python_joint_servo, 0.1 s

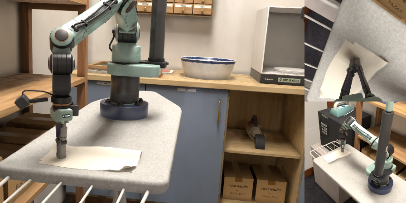R joints -11 68 -40 75 -45 32 -112, 462 -55 897, 1 0 -100, -72 -69 -1, 0. Camera 1222 235 1179, -98 -11 -19, -12 99 5
arm.servo_j([-0.190, 1.195, -0.690, 1.313, -0.780, 0.561, -1.952])
arm.gripper.move(0.000)

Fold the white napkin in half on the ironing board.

arm.servo_j([-0.203, 1.187, -0.701, 1.352, -0.776, 0.538, -1.969])
